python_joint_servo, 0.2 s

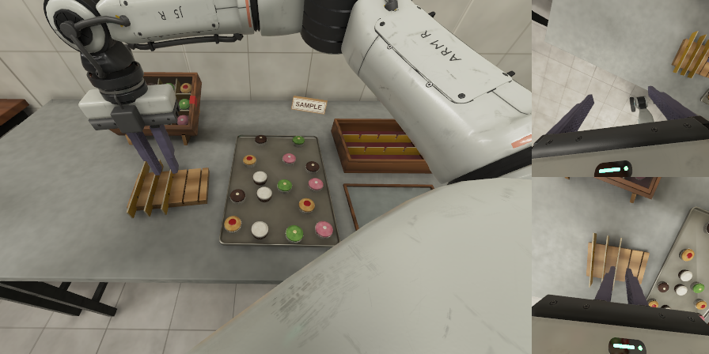R joints 108 11 -105 73 -70 85 84, 515 -36 80, -1 -1 -100, -42 -91 1, 24. L joints 129 45 -113 85 -64 98 -144, 484 290 202, 0 0 -100, 0 -100 0, 128. Torso joints 284. Head -33 49. Camera 135 -42 410, 55 -36 -76, -55 -84 0
right.servo_j([1.885, 0.192, -1.832, 1.271, -1.214, 1.487, 1.459])
right.gripper.move(0.024)
left.servo_j([2.256, 0.791, -1.979, 1.484, -1.117, 1.715, -2.513])
left.gripper.move(0.128)
torso.move(0.284)
head.move(-0.583, 0.858)

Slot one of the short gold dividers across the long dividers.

right.servo_j([1.881, 0.166, -1.832, 1.240, -1.217, 1.481, 1.483])
